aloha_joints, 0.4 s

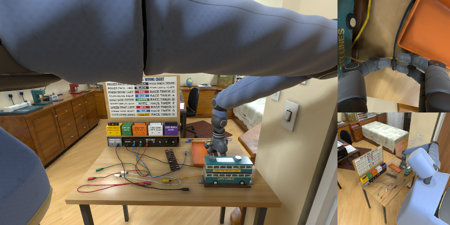R joints 88 78 -117 95 -61 -7 94, 589 -718 6, 1 -7 -100, 98 22 0, 14, tips 0 -19 158, 15 18 160, -15 17 160. Torso joints 794. Base. Camera -122 -425 556, 95 -4 -31, -5 -100 -2
[1.528, 1.359, -2.034, 1.656, -1.073, -0.129, 1.637, 0.09, 0.000, -0.019, 0.158, 0.015, 0.018, 0.160, -0.015, 0.017, 0.160, 0.794, 0.000, 0.000, 0.000]

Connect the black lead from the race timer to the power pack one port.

[1.526, 1.358, -2.034, 1.658, -1.071, -0.130, 1.640, 0.03, 0.000, -0.016, 0.158, 0.015, 0.010, 0.160, -0.015, 0.013, 0.160, 0.794, 0.000, 0.000, 0.000]
